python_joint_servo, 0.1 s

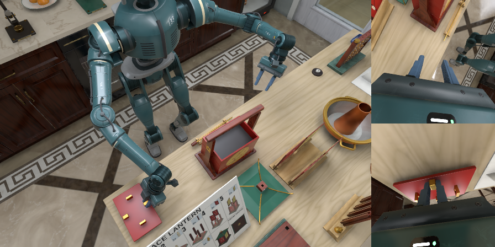R joints 75 29 -96 48 -116 82 -66, 597 -373 34, 0 -44 -90, 100 2 -1, 16. L joints 40 60 -23 98 -90 94 -46, 467 327 202, 15 -44 -89, -95 -32 0, 45. Torso joints 395. Base. Camera 887 -358 1064, -44 27 -86, 54 84 -1
right.servo_j([1.311, 0.502, -1.670, 0.833, -2.019, 1.426, -1.146])
right.gripper.move(0.016)
left.servo_j([0.699, 1.055, -0.405, 1.711, -1.564, 1.645, -0.807])
left.gripper.move(0.045)
torso.move(0.395)
base.move(0.000, 0.000, 0.000)

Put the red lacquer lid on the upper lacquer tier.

right.servo_j([1.312, 0.502, -1.670, 0.834, -2.020, 1.426, -1.146])
right.gripper.move(0.000)
left.servo_j([0.681, 1.074, -0.397, 1.708, -1.564, 1.629, -0.813])
